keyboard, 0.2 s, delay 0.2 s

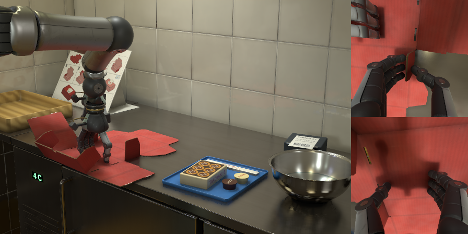R -261 612 1664, -1 100 1, -72 -1 69, 82, tips 0 -51 145, 23 48 147, 0 49 147, -23 49 147. L -301 578 1827, -5 98 -18, -71 9 70, 11, tips 0 12 140, 23 -17 145, 0 -17 145, -23 -17 145. Base. Camera 632, 0 28 96, 100 0 0

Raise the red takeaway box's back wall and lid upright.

R> x1 index 0 1 1 L> f1 w2 i1 j2 z4 thumb 0 -2 0 index 0 5 0 middle 0 4 0 ring 0 4 0
